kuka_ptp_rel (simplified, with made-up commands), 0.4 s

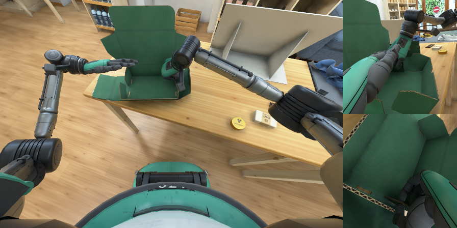R joints 70 26 -67 95 45 -71 -24, 573 -20 34, 36 -35 -87, 25 93 -27, 0, tips 17 37 105, 20 52 103, 6 45 62, -10 43 55, -22 42 50. L joints 38 30 -2 76 103 -97 -48, 502 208 85, -31 -62 -72, -43 77 -48, 28, tips 56 -104 74, 27 -140 101, 4 -153 102, -18 -144 98, -40 -122 86. Torso joints 159. Base. Head 0 50. Camera 171 0 458, 45 0 -90, 0 -100 0

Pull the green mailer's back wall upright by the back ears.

L: PTP_REL {A1 -0.36, A2 -1.24, A3 -1.07, A4 -5.15, A5 -1.51, A6 0.40, A7 -5.66}
L: GRIP(28.2)
